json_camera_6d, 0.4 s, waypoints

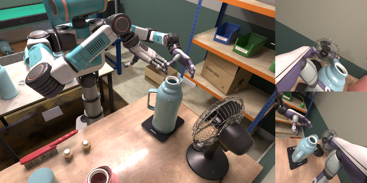R 34 -89 774, -4 74 68, 99 13 -8, 93, tips 15 -36 105, 21 130 99, 4 132 103, -12 133 99, -32 124 76. L 206 -101 922, -39 84 -38, -91 -30 29, 93, tips 15 22 116, 21 -115 112, 4 -117 116, -12 -117 112, -29 -113 90. Camera 881, 3 -74 -67
{"right": {"position": [0.034, -0.089, 0.774], "rotation": [0.147, -0.665, 0.733, 0.988, 0.129, -0.081], "gripper": 0.093, "thumb": [0.015, -0.036, 0.105], "index": [0.021, 0.130, 0.099], "middle": [0.004, 0.132, 0.103], "ring": [-0.012, 0.133, 0.099], "little": [-0.032, 0.124, 0.076]}, "left": {"position": [0.206, -0.101, 0.922], "rotation": [-0.130, -0.455, -0.881, -0.910, -0.298, 0.288], "gripper": 0.093, "thumb": [0.015, 0.022, 0.116], "index": [0.021, -0.115, 0.112], "middle": [0.004, -0.117, 0.116], "ring": [-0.012, -0.117, 0.112], "little": [-0.029, -0.113, 0.090]}}

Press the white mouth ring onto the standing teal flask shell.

{"right": {"position": [0.113, -0.093, 0.797], "rotation": [0.049, -0.671, 0.740, 0.998, 0.062, -0.010], "gripper": 0.093, "thumb": [0.015, -0.037, 0.105], "index": [0.021, 0.130, 0.099], "middle": [0.004, 0.131, 0.103], "ring": [-0.012, 0.132, 0.100], "little": [-0.032, 0.124, 0.077]}, "left": {"position": [0.222, -0.131, 0.944], "rotation": [-0.128, -0.459, -0.879, -0.909, -0.300, 0.289], "gripper": 0.093, "thumb": [0.015, 0.022, 0.116], "index": [0.021, -0.116, 0.112], "middle": [0.004, -0.117, 0.116], "ring": [-0.012, -0.117, 0.112], "little": [-0.029, -0.113, 0.089]}}
